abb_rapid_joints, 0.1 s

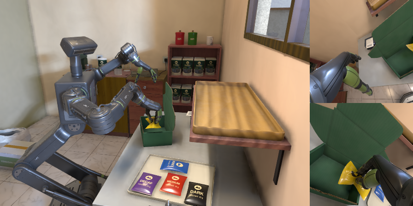R joints 92 62 -80 133 56 -83 74, 448 -205 136, 13 3 -99, 99 -3 13, 6, tips 15 28 125, 23 49 125, 4 50 127, -12 46 121, -27 49 109. L joints 116 31 -75 113 85 -102 81, 415 70 282, 0 0 -100, -100 0 0, 96, tips 15 12 123, 21 -106 124, 4 -106 125, -13 -107 122, -28 -104 102. Torso joints 287. Base. Camera 325 -1320 636, 10 94 -34, 99 -11 0
T_ROB_R: MoveAbsJ [91.7,62.0,-80.1,132.8,56.4,-82.6,73.7], vmax, fine, tool0;
T_ROB_R: g_MoveTo 6.4;
T_ROB_R: Set_thumb [15.0,27.8,125.1];
T_ROB_R: Set_index [23.3,48.8,125.2];
T_ROB_R: Set_middle [4.2,49.8,126.9];
T_ROB_R: Set_ring [-11.7,45.6,120.6];
T_ROB_R: Set_little [-27.2,49.0,109.2];
T_ROB_L: MoveAbsJ [115.7,30.9,-75.4,113.5,84.5,-101.8,80.8], vmax, fine, tool0;
T_ROB_L: g_MoveTo 96.0;
T_ROB_L: Set_thumb [15.0,12.0,123.1];
T_ROB_L: Set_index [21.1,-105.6,124.2];
T_ROB_L: Set_middle [4.0,-106.2,125.3];
T_ROB_L: Set_ring [-12.6,-106.9,121.5];
T_ROB_L: Set_little [-28.2,-104.4,102.2];
Set_torso [287.1];
Set_base [0.0,0.0,0.0];

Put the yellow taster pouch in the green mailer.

T_ROB_R: MoveAbsJ [91.5,51.7,-80.2,132.1,53.4,-87.9,79.6], vmax, fine, tool0;
T_ROB_R: g_MoveTo 0.0;
T_ROB_R: Set_thumb [17.2,51.5,117.9];
T_ROB_R: Set_index [19.9,36.9,119.7];
T_ROB_R: Set_middle [4.2,41.2,122.5];
T_ROB_R: Set_ring [-12.4,46.0,120.8];
T_ROB_R: Set_little [-27.1,49.0,109.2];
T_ROB_L: MoveAbsJ [115.7,31.0,-75.4,113.6,84.5,-101.8,80.8], vmax, fine, tool0;
Set_base [0.0,0.2,0.0];
